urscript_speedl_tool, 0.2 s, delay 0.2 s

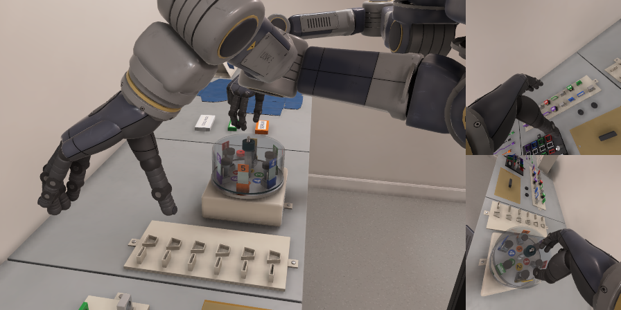R 45 390 982, 0 100 0, -64 0 -77, 46, tips 15 16 125, 24 77 125, 6 77 126, -10 41 62, -21 39 58. L -126 253 396, 0 100 0, 98 0 -18, 96, tips 15 12 123, 21 -106 124, 4 -106 125, -13 -107 122, -28 -104 102. Base. Camera 612, 1 44 90, 100 -1 0

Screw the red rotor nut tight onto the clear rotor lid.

speedl(in_tool([-0.160, -0.148, 0.121, -0.02, 0.01, 0.35]), a=5) # right
rq_move(134) # right
set_thumb([0.000, 0.000, 0.000]) # right
set_index([0.000, 0.000, 0.000]) # right
set_middle([0.000, 0.000, 0.000]) # right
set_ring([0.000, 0.000, 0.007]) # right
set_little([0.000, 0.000, 0.000]) # right
speedl(in_tool([0.002, 0.001, -0.001, 0.00, 0.00, 0.00]), a=5) # left
rq_move(0) # left
set_thumb([0.000, 0.000, 0.000]) # left
set_index([0.000, 0.000, 0.000]) # left
set_middle([0.000, 0.000, 0.000]) # left
set_ring([0.000, 0.000, 0.000]) # left
set_little([0.000, 0.000, 0.000]) # left
set_base([0.000, 0.000, 0.00])
